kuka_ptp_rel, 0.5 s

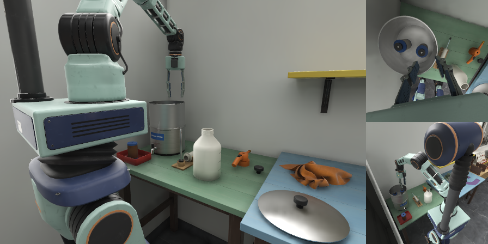R joints -45 41 -30 81 22 63 153, 544 254 332, 1 1 -100, 61 -79 -1, 54. Torso joints 434. Base. Camera -176 -486 388, 71 68 -20, 69 -72 -1

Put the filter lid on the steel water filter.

PTP_REL {A1 4.52, A2 -9.28, A3 -2.83, A4 17.33, A5 -1.50, A6 -7.90, A7 -8.89}
